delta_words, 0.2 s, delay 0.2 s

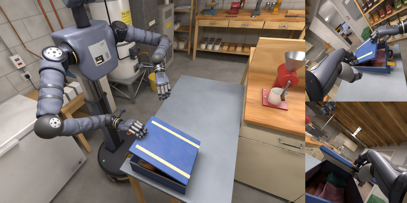R -100 649 518, 73 58 -37, 52 -82 -26, 15, tips 16 32 123, 21 62 125, 4 63 125, -13 62 122, -28 67 109. L -2 562 710, 3 96 -27, -12 28 95, 35, tips 15 -21 125, 21 -72 125, 4 -72 125, -13 -72 122, -28 -74 109. Base. Camera 854, -6 64 77, 100 9 0

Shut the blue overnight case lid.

R left 4 down 12 away 2 tipnear 1 tipright 1 close 3t500503499i500499500m500500500r500501500l500501500 L right 0 open 1t500500500i500500500r500501500l500500500 B500500500
